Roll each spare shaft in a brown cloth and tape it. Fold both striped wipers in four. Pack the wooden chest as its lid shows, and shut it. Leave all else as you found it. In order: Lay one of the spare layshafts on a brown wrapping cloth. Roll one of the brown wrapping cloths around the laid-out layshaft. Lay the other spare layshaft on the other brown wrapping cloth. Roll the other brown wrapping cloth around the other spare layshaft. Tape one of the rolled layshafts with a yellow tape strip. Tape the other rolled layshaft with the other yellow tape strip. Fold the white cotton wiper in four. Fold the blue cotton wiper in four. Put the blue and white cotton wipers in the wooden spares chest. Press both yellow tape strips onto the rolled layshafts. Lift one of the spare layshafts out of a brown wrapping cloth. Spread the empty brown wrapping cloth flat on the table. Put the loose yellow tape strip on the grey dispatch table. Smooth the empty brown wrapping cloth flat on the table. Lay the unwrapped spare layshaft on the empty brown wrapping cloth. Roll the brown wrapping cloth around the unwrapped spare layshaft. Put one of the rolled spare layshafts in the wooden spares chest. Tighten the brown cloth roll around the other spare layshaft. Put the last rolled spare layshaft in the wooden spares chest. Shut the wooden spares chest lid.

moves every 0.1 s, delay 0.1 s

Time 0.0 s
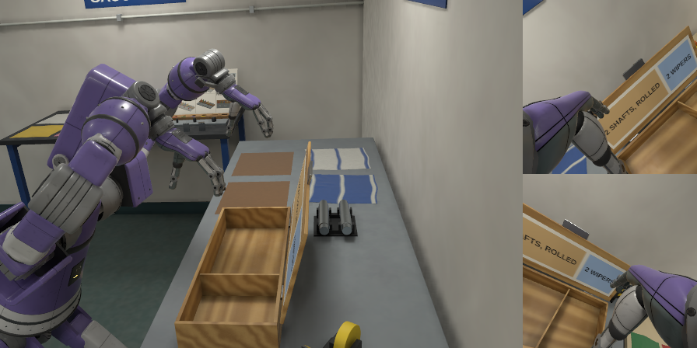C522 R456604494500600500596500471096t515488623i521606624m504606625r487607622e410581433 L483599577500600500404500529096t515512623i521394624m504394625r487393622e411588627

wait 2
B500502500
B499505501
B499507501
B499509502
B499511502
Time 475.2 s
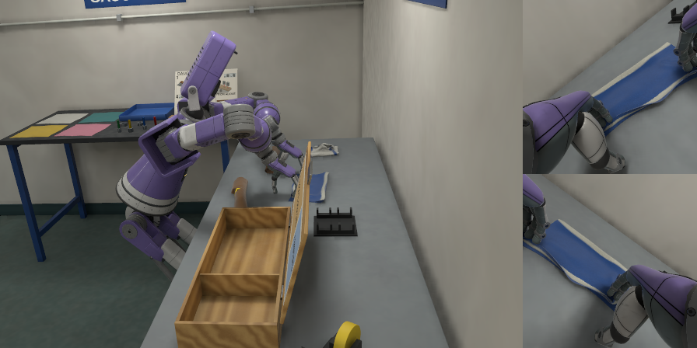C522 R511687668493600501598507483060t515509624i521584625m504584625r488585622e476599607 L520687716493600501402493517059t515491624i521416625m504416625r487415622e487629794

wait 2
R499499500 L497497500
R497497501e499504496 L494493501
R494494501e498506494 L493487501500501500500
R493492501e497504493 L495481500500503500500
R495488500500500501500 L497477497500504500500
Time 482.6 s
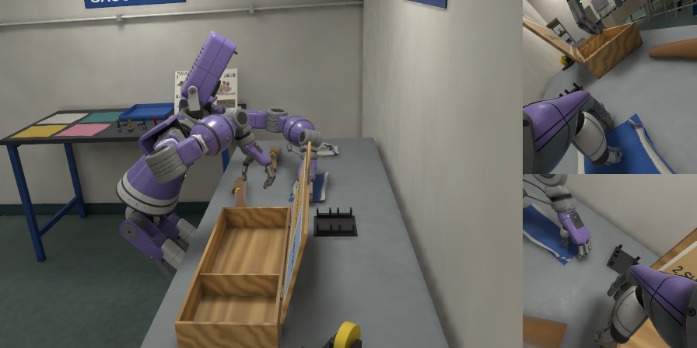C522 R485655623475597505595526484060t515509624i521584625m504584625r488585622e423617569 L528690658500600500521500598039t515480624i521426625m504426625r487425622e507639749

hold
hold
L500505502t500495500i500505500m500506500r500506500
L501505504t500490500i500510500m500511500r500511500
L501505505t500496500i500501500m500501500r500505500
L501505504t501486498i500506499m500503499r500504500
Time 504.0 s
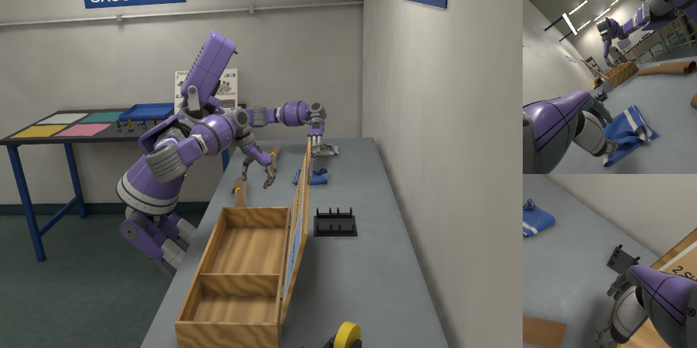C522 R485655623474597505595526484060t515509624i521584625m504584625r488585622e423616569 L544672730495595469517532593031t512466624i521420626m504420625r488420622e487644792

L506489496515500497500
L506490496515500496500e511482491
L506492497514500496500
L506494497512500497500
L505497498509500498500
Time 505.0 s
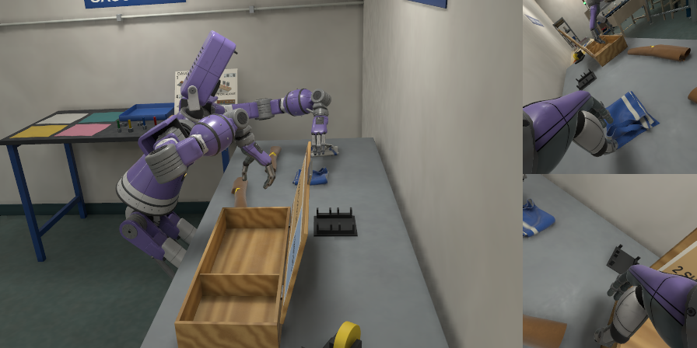C522 R485655623475597505595526484060t515509624i521584625m504584625r488585622e423616569 L548667729500600500518499598031t512466624i521420626m504420625r488420622e494635786

B500501500
B500505500
B499510500
L500501502 B499515500
B498519500
B498524500
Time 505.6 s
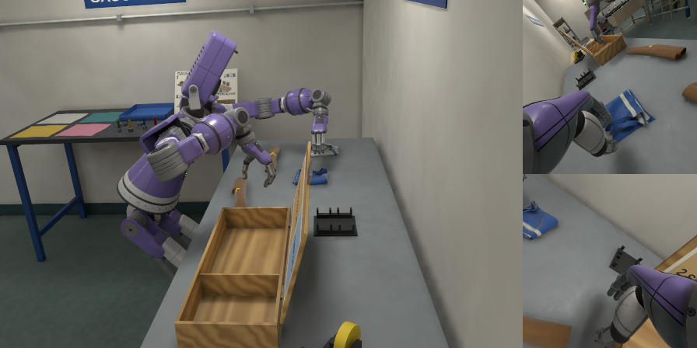C522 R485655627475597505595526484060t515509624i521584625m504584625r488585622e424616573 L549668734500600500518499598031t512466624i521420626m504420625r488420622e494635790

B498528500
B498532500
B497535500
B497537500
B497538500
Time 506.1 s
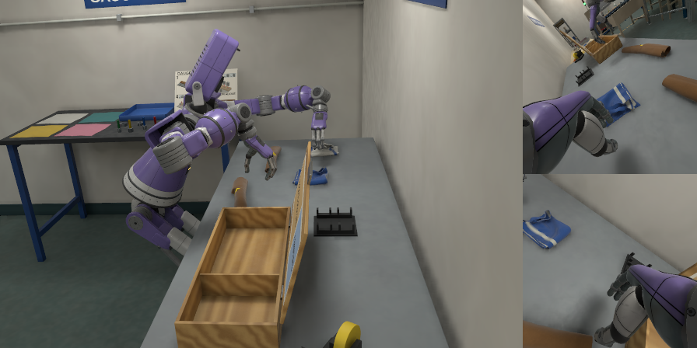C522 R487655645475597505595526484060t515509624i521584625m504584625r488585622e425616592 L550668752500600500518499598031t512466624i521420626m504420625r488420622e495635809

B497538500
B497539499
B497538499
B497537500
B497535500
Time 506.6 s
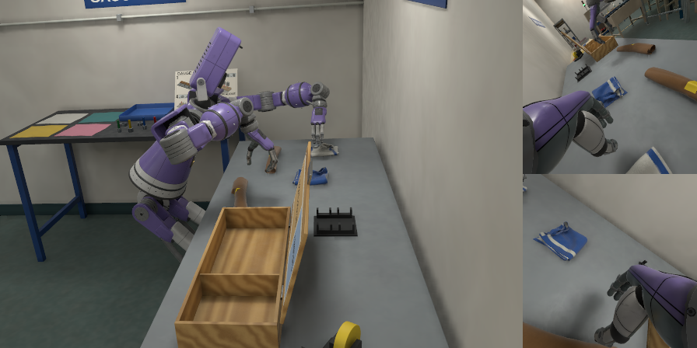C522 R488655663475597505595526483060t515509624i521584625m504584625r488585622e426616607 L552668769500600500518500598031t512466624i521420626m504420625r488420622e497635824

B498532500
B498528500
B498524500
B499520500
B499515500
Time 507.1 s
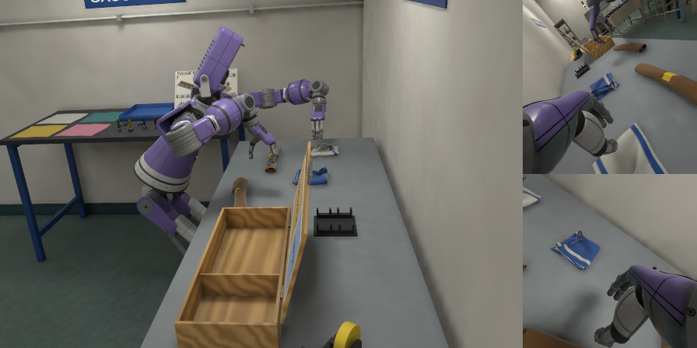C522 R489655678474597505595526483060t515509624i521584625m504584625r488585622e428616623 L553668784500600500518500598031t512466624i521420626m504420625r488420622e498635840

B499510500
hold
hold
hold
hold
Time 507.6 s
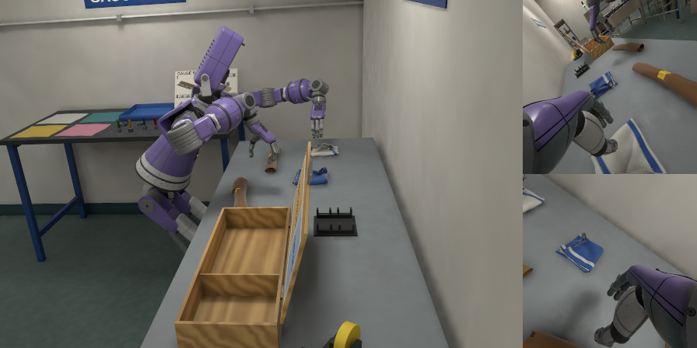C522 R490655681475597505595526483060t515509624i521584625m504584625r488585622e428616628 L553668788500600500518500598031t512466624i521420626m504420625r488420622e499635845

hold
R503500501500502500500t500502500i500498500m500498500r500498500 L501500500t503503500i500502500m500502500r500502500
R507500502500505499500t500508500i500493500m500493500r500493500 L502500499i500508500m500507500r500508500
R512500503499508499500t500513500i500488500m500488500r500488500 L504501499501499500500i500512500m500512500r500512500
R515501504499511499500t500512500i500488500m500488500r500488500 L505502499i500513500m500512500r500513499
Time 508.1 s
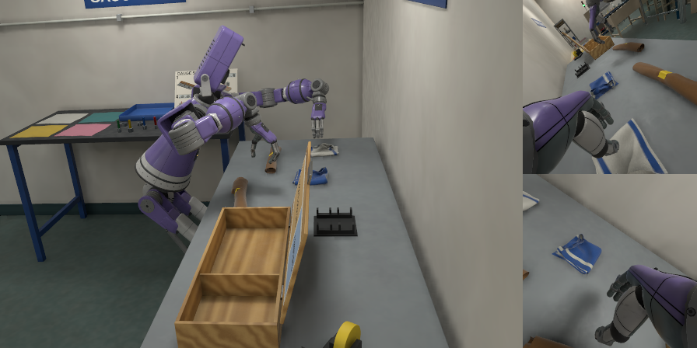C522 R492655682476597506594525477047t515516624i521577625m504578625r488578622e431615628 L554668787500600501518499598027t515468624i521427626m504426625r488427622e499635844

R519501506499514498500t500510500i500488500m500488500r500488500 L506502499501499500500m500512500r500506499
R521501506499515498500t500509500i500489500m500489500r500489500 L507502498502499500500t501493498i500503499m500500499r500504500
R523502507498516498500t500509500i500495500m500495500r500494500 L508503498502498499500t500501500i500503500m500501500
R523502507498516498500t500503500i500496500m500496500r500496500 L507503498t500499499i500503499m500501499r500504500
R522502508499516498500t500501500i500499500m500499500 L507503499501499500500t501492497i500508498m500506499
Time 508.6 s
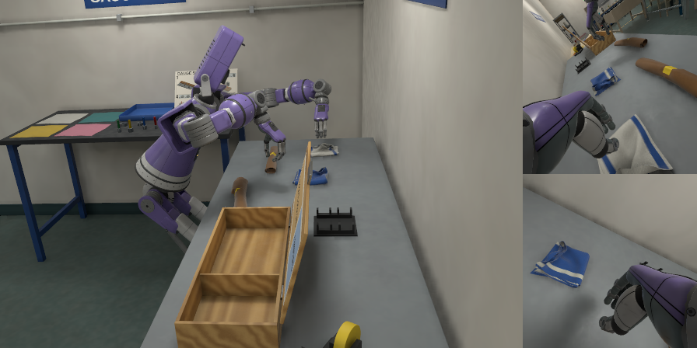C522 R502656685480598509587522455020t515529625i521564625m504564625r488564622e442611631 L557669787501600503515497599016t515466624i521435625m504433625r488435622e501634841

R521503508499516498500t500504498i500495499m500497499 L507503498502499500500t500502500i500502500m500501500
R521503508499517498500t500502500i500499500m500499500e526489513 L507503498502498499500t500501500
R520503508498516498500t500504499i500497499m500498499 L506503498502498499500t500496499i500502500m500501500
R521503508498516498500t501508498i500496499m500497499 L506504499502498500500t501485495i500508497m500504499
R521504509499516498500t500499500i500501500m500501500 L506505498502498500500t499504501i500499500m500501500
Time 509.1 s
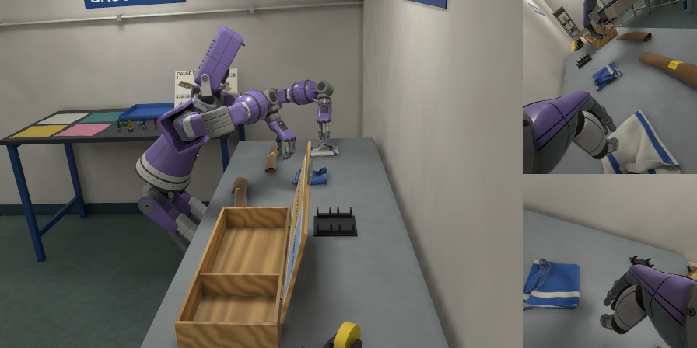C522 R514657690487598512569518430012t515534623i521559625m504561625r488563622e459606641 L561671786501600507512493599004t516459621i521442624m504438624r488437621e503634838

R521504509499516499500t500497501m500501501 L506505498502498499500m500500501
R522504510499516499500m500502501 L505505498502498499500t499512504
R522505511499516499500 L504506499502498500500
R522505512499516499500 L503507499502498500500
R522506512498516500500 L502507499502499500500
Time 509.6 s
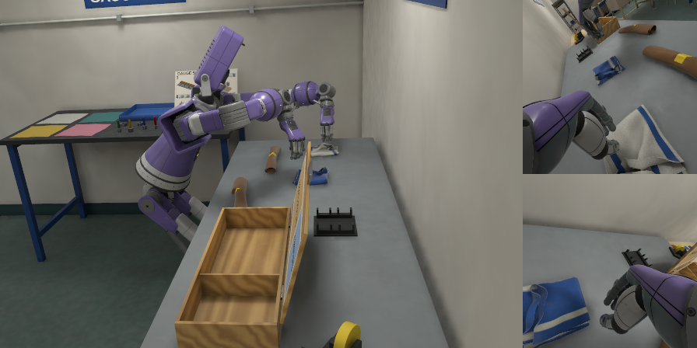C522 R524659695492599514548516414016t515531624i521562625m504562625r488563622e469605649 L563673786501600510509490599015t515469624i521438625m504438625r488437621e504634836

R522507512499516500500e523494526 L501507499502499500500
R521508511499516499500e521491528 L501507499
R520508510499516499500e519495526 L500507500
R519510511499516499500e520502526 L500508500
R518511510499516499500e518500527 L500508500
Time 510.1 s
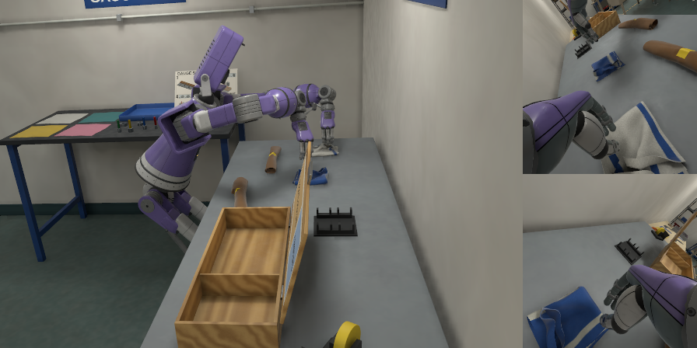C522 R535663702496599514521514403016t515531624i521562625m504562625r488563622e481603663 L564677786500599512508488599016t515469625i521438625m504438625r488437621e504636835

R516512509498516499500e516499527 L500508499
R514512507499516499500e514502524 L500508500
R512518506499515500500e514512520 L500508500
R510524505499513500500e512516516 L500508500
R508528504500509500500 L500506500
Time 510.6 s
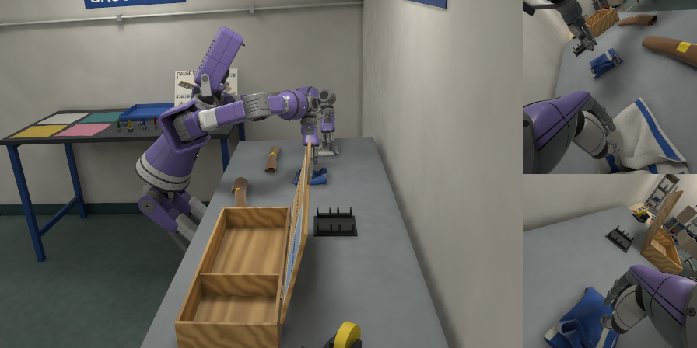C522 R543671706500599512494512401016t515531624i521562625m504562625r488563622e489605676 L564681786500599512508488599016t515469625i521438625m504438625r488437621e504638835

R505529502500506499500 L500506500
R503524501500503499500 L500504500
R501516501 L500503499
R501508501500501500500
hold
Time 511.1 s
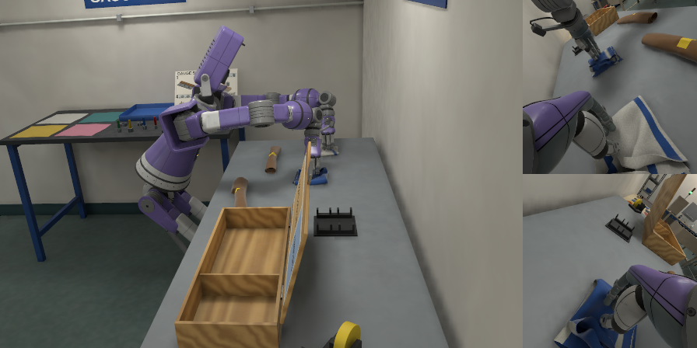C522 R545683707502599512486512402016t515531624i521562625m504562625r488563622e492613680 L564684785501599512508488599016t515469625i521438625m504438625r488437621e504639835

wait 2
R500500499
hold
R500500499
R500500499
hold
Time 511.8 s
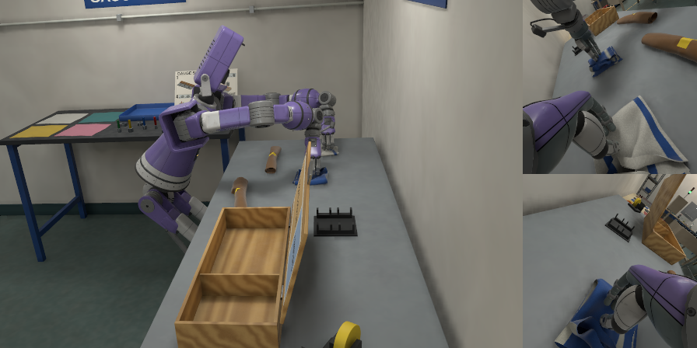C522 R545683707502599512485512402016t515531624i521562625m504562625r488563622e492613680 L564684785501599512508488599016t515469625i521438625m504438625r488437621e504639835

hold
hold
R500503500 L500502500
R500506500 L500505500
R500508500 L500507500
R501507500 L500506500
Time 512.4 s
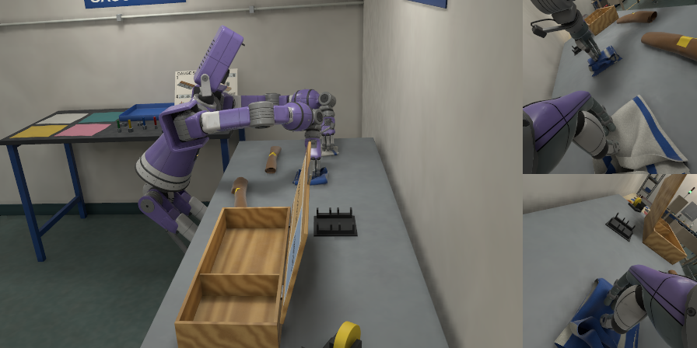C522 R545685707502599512485512402016t515531624i521562625m504562625r488563622e492614680 L564685785500599512508488599016t515469625i521438625m504438625r488437621e504639835

R500507500 L500506500
R500507500 L500506500
R500507500 L500506500
R500507500 L500506500
hold
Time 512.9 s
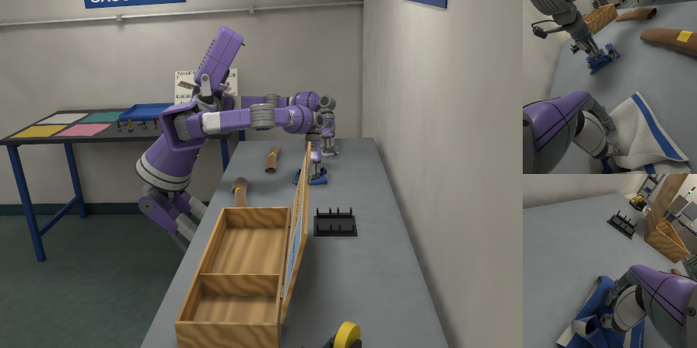C522 R545688707502599512485512402016t515531624i521562625m504562625r488563622e493616681 L564688785501599512508488599016t515469625i521438625m504438625r488437621e504641835

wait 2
R500502500i500501501 L501502500
hold
L500502500i500499501
hold
Ri500502500
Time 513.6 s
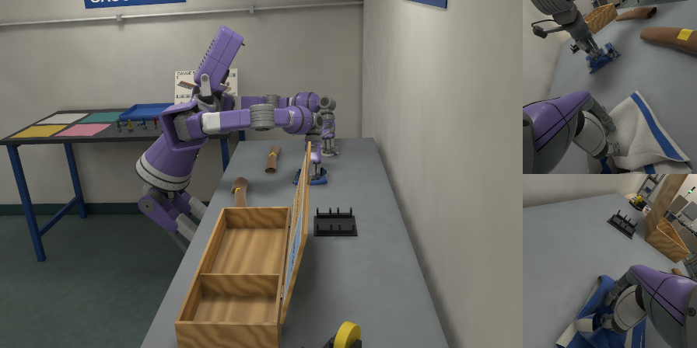C522 R545689707502599512485512402016t515531624i521561625m504562625r488563622e493616681 L564689785501599512508488599015t515469625i521439625m504438625r488437621e504641835

Lm500499500
Ri500503500 Lt499509499
Ri500503501m500501500 Lt497521500
Lt496527501
Lt496524500
Rm500501501 Lt497521498
Lt497519496
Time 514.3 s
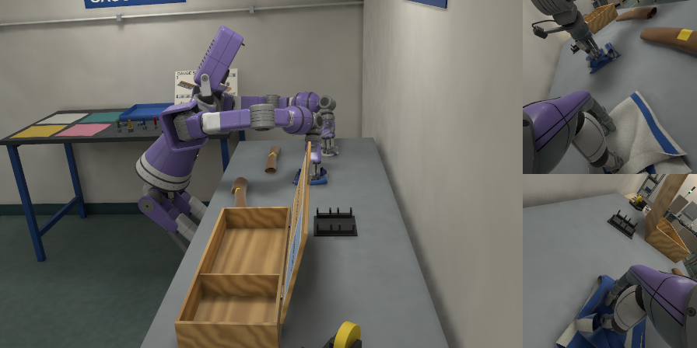C522 R545689707502599512485512402016t515531624i521562625m504562625r488563622e493616681 L564689785501599512508488599041t511494625i521439626m504438625r488437621e504641835

Lt498516496
Ri501503501 Lt498514495
Lt498511495
Lt499507497
Lt500502499
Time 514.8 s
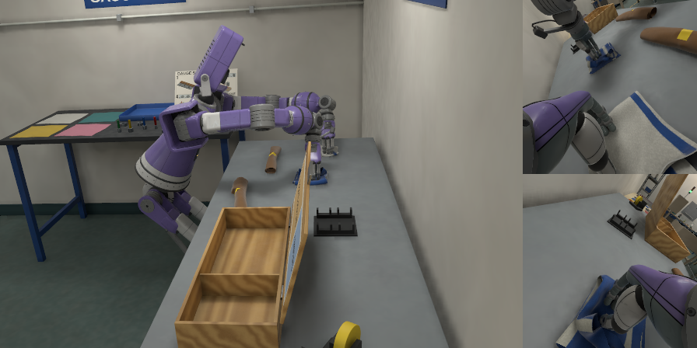C522 R545689707502599512485512402016t515531624i521562625m504562625r488563622e493616681 L564689785501599512508488599067t507520618i521439626m504437625r488437621e504641835

Ri500504501
Lt500500501
Rt499490500
Rt497477500
Rt495475501 Lt499504498
Rt495476500
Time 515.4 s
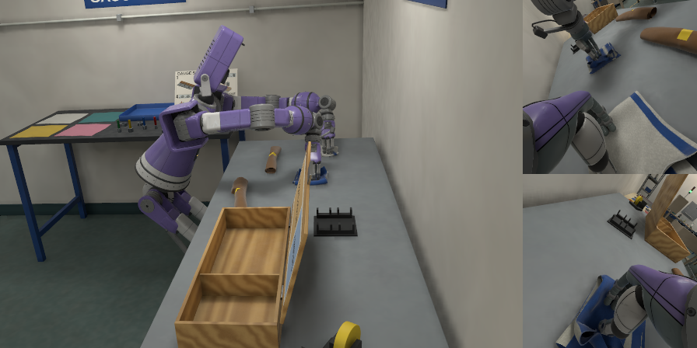C522 R545689707502599512485512402035t513513625i521562625m504562625r488563622e493616681 L564689785501599512508488599068t507521618i521439626m504437625r488437621e504641835

Rt496480498
Rt497482497
Rt498484496
Rt498485495
Rt499488495
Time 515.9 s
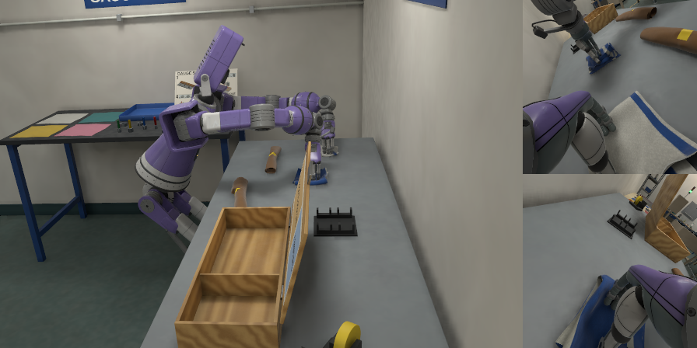C522 R545689707502599512485512402061t508487622i521562625m504562625r488563622e493616681 L564689785501599512508488599070t506523617i521439626m504437625r488437621e504641835

hold
hold
hold
hold
R500500500t508515507i500518500m500518500r500518500 L500500500t509485507i500481500m500482500r500482500
R500498500t508520507 L500498500t509480507
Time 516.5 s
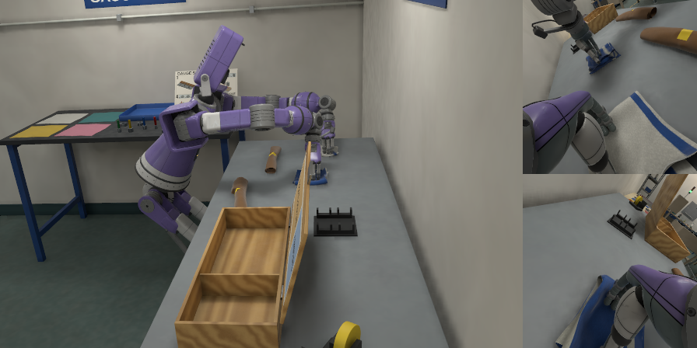C522 R545688707502599512485512402071t508479619i521565625m504565626r487566622e493616681 L564689785501599512508488599070t508521619i521436626m504434625r488434622e504641835

R500494500t507520506 L500494500t507480506
R500490499 L500491500t502487502
R500486500t501510500 L500487500t500489500
R500485500t500510500 L500486500t500490500
R499485499498500500500t500510500 L500486500499501500500t500490500
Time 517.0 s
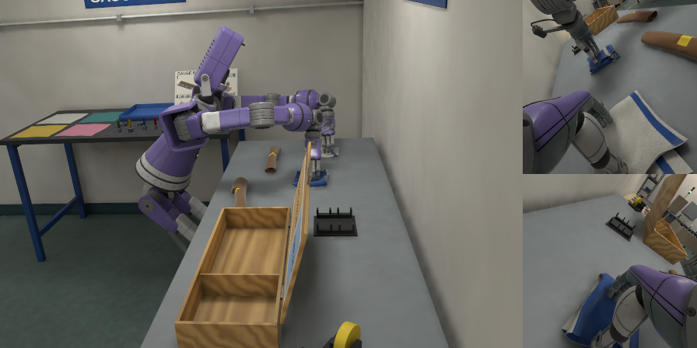C522 R545683707502599512485512402061t515504625i521580625m504580626r488581622e492613680 L564684785501599512508488599060t515495625i521420626m504420625r488419621e504639835

R498486497496500501500m500499500r500499500 L500487499498502500500t500497500i500504500m500502500r500502500e501491501
R495487495495500501500t500509499i500494499m500497499r500500499 L499488498496502500500t501486499i500509499m500505499r499500500e500495502
R493489492495500501500t500500499i500501500m500500499 L498490496496503501500t500497500i500499500m501500500e499498500
R492492490496500501500t500501500i500501500m500501500 L496491494495503501500t500497500i500498500m500499500r500499500e501500499
R492493490496500501500t499500500 L496491492496503501500i500494500m500497501e501500498
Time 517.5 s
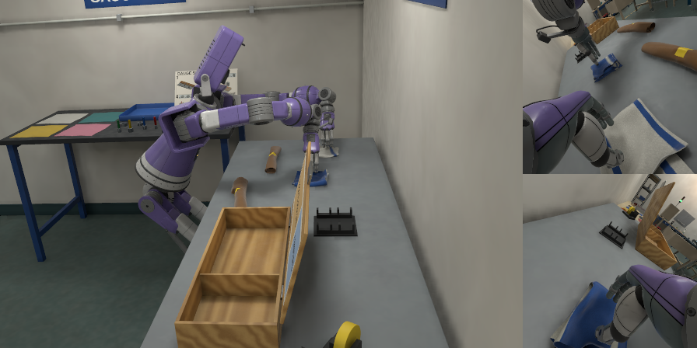C522 R542677703501600504485505401053t515511624i521579625m504580625r487581621e491610679 L563678783501600506512494599049t515486625i521422625m504421625r487420621e504637835

R492495490497500501500t500502500i500501500 L496493492496503501500e500500499
R492496491497500501500r500500501 L496495492496503501500t500501500
R494497493e497493497 L497496494497502500500
R497498496499500500500e498491501 L497497495498501500500
hold
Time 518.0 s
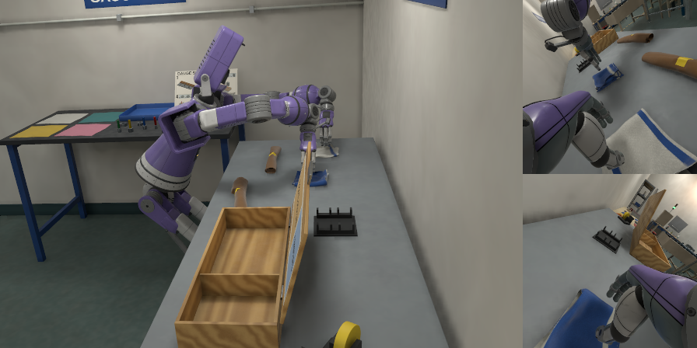C522 R539675699500600500485500401052t515513624i521580625m504580625r487581622e490607677 L562675780500600500516500599052t515487625i521420625m504420626r488419621e504637835

R499501499
hold
R500500500
hold
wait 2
R500500501
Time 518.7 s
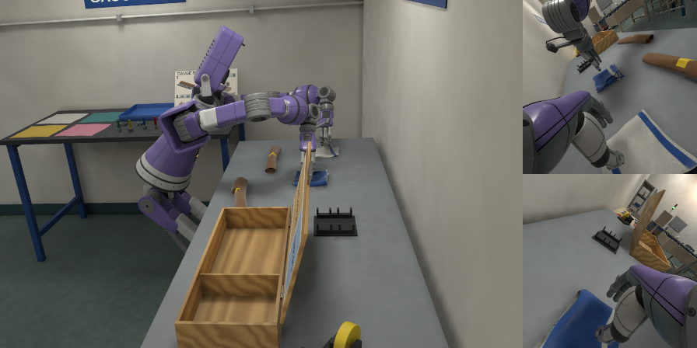C522 R539675699500600500485500401052t515513624i521580625m504580625r487581622e489606677 L561675779500600500516500599052t515487625i521420625m504420626r488419621e504637835

hold
hold
hold
R499501498t500501500i500499500m500499500r500495500 L499501498t500499500i500501501m500501500r500504500
R499501497t500509500i500496500m500498500 L498502497500499500500t500491499i500505500m500503499
R499503494t500502500i500498500r500498500 L497503495501498500500t500497500i500502500m500503500r500502500
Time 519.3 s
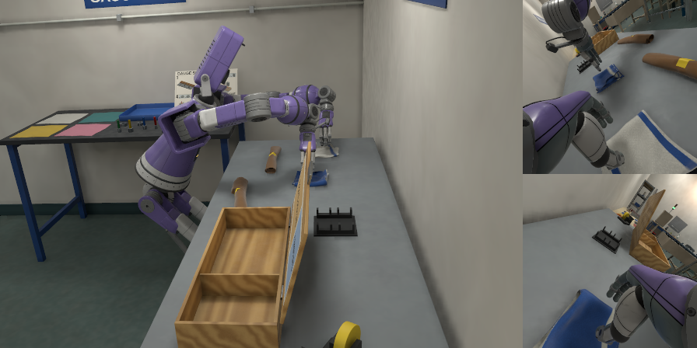C522 R539675698500600500485500401050t515515624i521579625m504580625r488577622e489606677 L561675779500600500516500599049t515485625i521421626m504421625r488422621e504638835

R499504492t500505500i500497500m500498500r500499500 L497504494501497500500t500494499i500503499r500501500
R498506490501500500500t501515497i499491499m500494499 L496506492501496500500t501485497i500509499m500506499r500501500
R498506490t500502500i500499500m500499500 L495508491501496500500t500498500i500502500m500501500
R498508490501500500500t500497500i500501500m500499500 L495509492501495500500t500504501
R498509491 L496510494500495500500i500496501m500498501
